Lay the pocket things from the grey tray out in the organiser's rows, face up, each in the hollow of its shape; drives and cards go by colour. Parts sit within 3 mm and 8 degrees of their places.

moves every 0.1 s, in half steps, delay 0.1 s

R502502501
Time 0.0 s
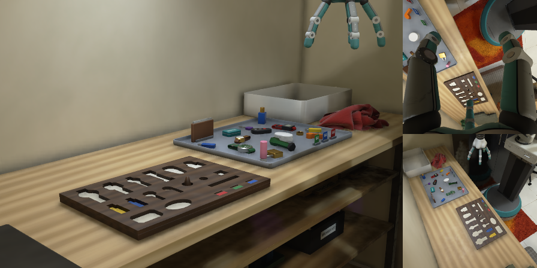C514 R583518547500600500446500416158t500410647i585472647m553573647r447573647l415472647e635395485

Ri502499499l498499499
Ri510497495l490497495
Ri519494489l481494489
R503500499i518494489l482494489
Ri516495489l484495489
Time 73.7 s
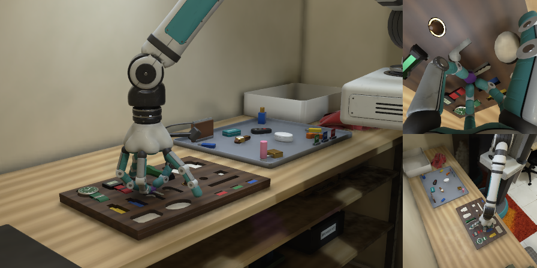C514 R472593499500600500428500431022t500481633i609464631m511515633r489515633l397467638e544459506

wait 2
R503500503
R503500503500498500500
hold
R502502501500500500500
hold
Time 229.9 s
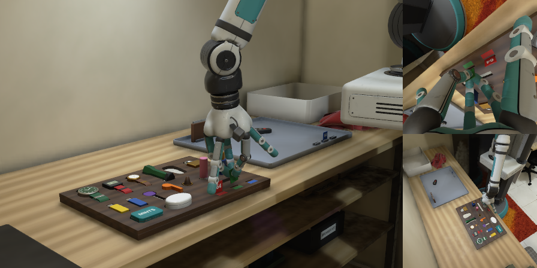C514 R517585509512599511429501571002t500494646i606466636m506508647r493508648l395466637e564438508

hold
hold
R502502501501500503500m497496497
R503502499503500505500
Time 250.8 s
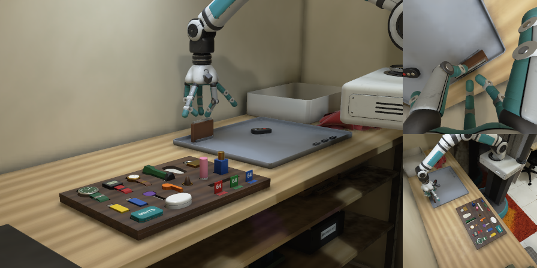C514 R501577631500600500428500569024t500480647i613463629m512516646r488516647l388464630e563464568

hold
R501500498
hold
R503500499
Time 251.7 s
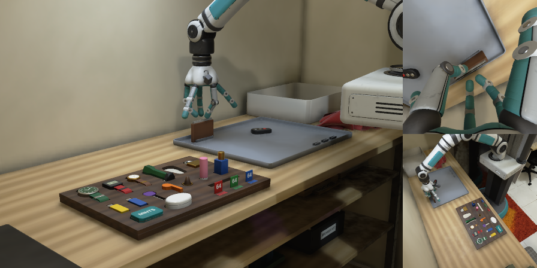C514 R501578630500600500428500569024t500480647i613463629m512516646r488516647l388464630e563464568

R502512501
R500512500
R501512498
R503512499
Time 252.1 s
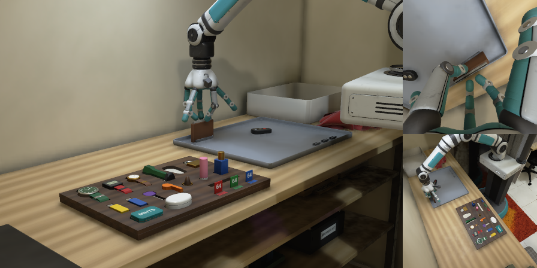C514 R501581630500600500428500569024t500480647i613463629m512516646r488516647l388464630e562466569

R503512499
R502512501
R502512501
R503512499
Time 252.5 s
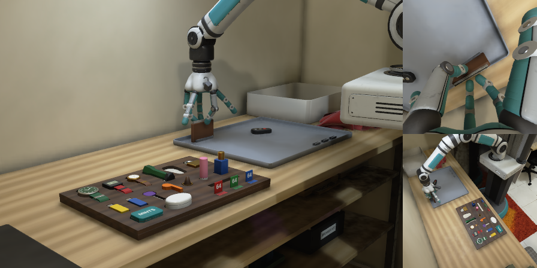C514 R501583630500600500428500569024t500480647i613463629m512516646r488516647l388464630e562467569

R503510499
R501510498
R500510500
hold
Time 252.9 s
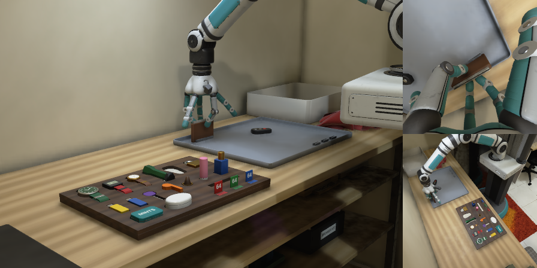C514 R501586630500600500428500569024t500480647i613463629m512516646r488516647l388464630e562468570

hold
hold
R503500499t500508500m496495500r504495500
hold
Rm496495500r504495500
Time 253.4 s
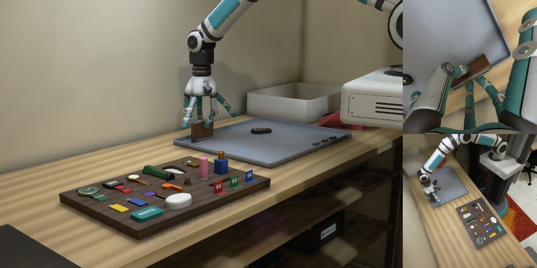C514 R501586630500600500428500569018t500484647i613463629m511514647r490514647l388464630e561469570

hold
Rt500503498m496496499r503495498
Rt500504497m495494498r504494496
Rt500506496m495494498r505492495
Rt500507496m496493497r506492495
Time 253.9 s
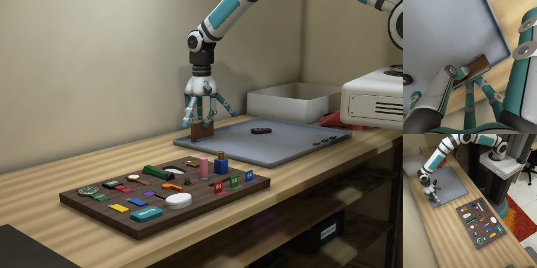C514 R501586630500600500428500569011t500486647i613463629m507511648r492511647l388464630e561469570

Rt500509496m496493496r506492495
Rt500511496m497494496r506492495
hold
hold
R502498501499500502500
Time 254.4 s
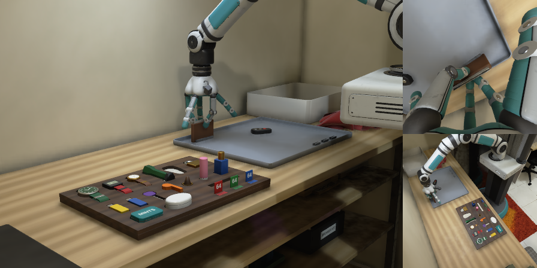C514 R501586630500600500428500569009t500487648i613463629m507510648r493510647l388464630e561469570

R502496501
R503490499
R503484499
R501472496
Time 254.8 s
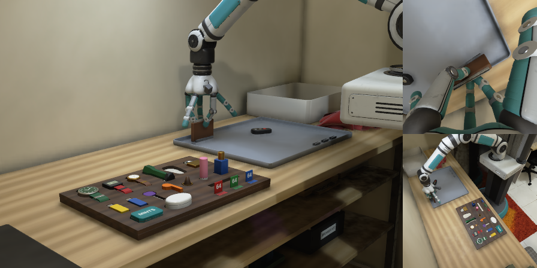C514 R501585630500600500428500569010t500487648i613463629m507511648r493511647l388464630e562468570

R501458490
R506446462
R510440430
R513446401
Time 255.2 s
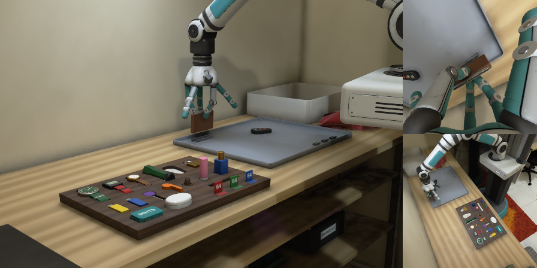C514 R501576627499600500428500569010t500487648i613463629m507511648r493511647l388464630e564461566

R514458385500502500500
R514470376
R516478373
R516484371
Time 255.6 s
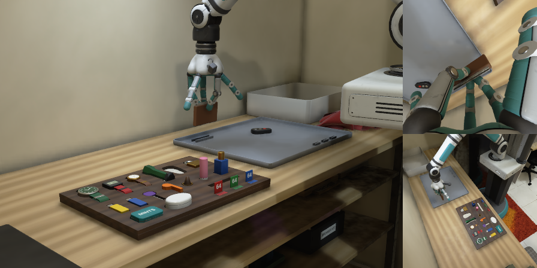C514 R504567607499600501428499570010t500487648i613463629m507510648r493511647l388464630e569445552

R516490371498502499500
R516496371
R516500371
R516500371498502499500
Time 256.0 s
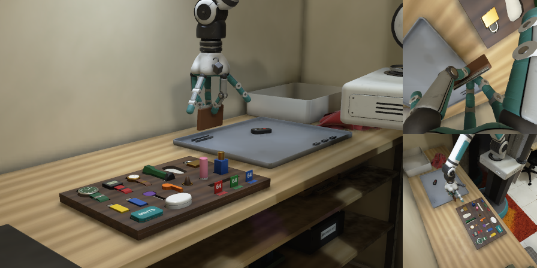C514 R507564575499600501429499570010t500487648i613463629m507510648r493511647l388464630e574435538

R516500373
R516502373
R516502373
R514506376
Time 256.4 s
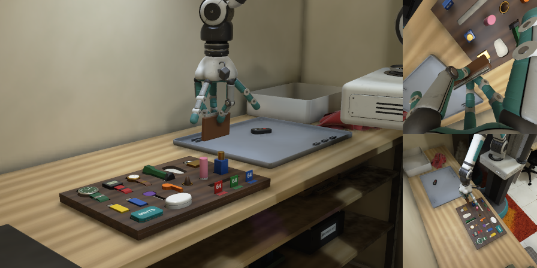C514 R510564547500600501430499571010t500487648i613463629m507510648r493511647l388464630e579430526

R513512387498502499500
R512528411
R509542440
R505552470
